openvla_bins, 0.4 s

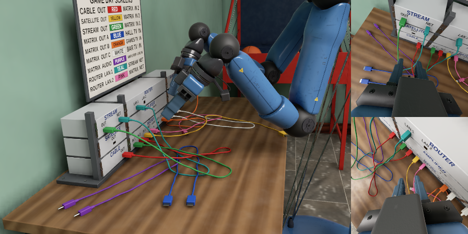R 0 -84 1208, -37 93 -6, -63 -20 75, 27. L -18 -14 952, -63 71 32, 14 -30 94, 32. Base. Camera 446, -6 -95 -30

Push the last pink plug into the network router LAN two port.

140 138 160 133 45 92 73 128 128 128 128 128 128 86 128 128 128
